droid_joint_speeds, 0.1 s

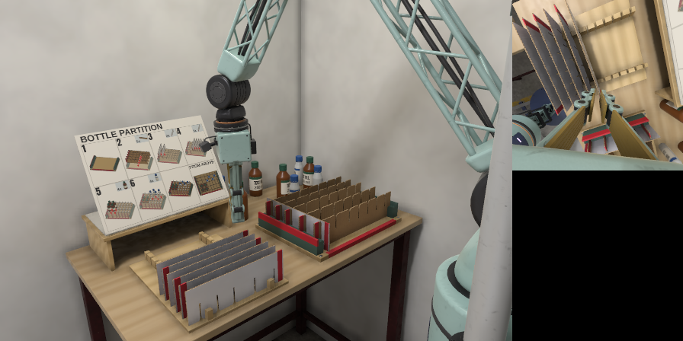R joints -16 30 119 -1 31 -45, 645 176 162, -1 -1 -100, 88 -47 0, 12. Torso joints 147. Camera -199 757 620, 75 -58 -31, -62 -78 -4

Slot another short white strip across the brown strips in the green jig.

[-0.20, 0.06, -0.13, 0.05, 0.07, -0.57, 0.93, 0.000]
